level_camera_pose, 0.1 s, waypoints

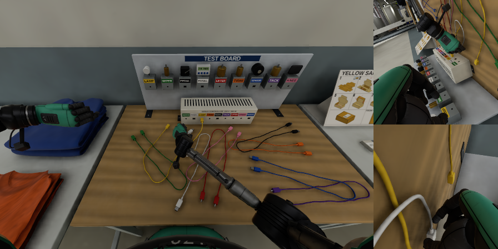R 2 555 456, 52 60 61, -80 8 60, 15, tips 15 25 125, 15 68 125, 7 43 74, -10 41 64, -22 39 59. L -361 334 381, 29 37 88, -94 -7 34, 15, tips 15 -26 124, 15 -68 125, 7 -44 74, -10 -40 66, -21 -39 59. Base. Head 0 43. Camera 569, 0 73 69, 100 0 0
R501639364552560561420508560015t500500500i500500500m500500500r500500500l500500500 L410584345529537588406493534015t500500500i500500500m500500500r500500500l500500500 B500500500 E500500

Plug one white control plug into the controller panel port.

R501637364552560561420508560015m500500501r500500501l501500500 L410584346529537588406493534016r500501499 B501501500 E500498
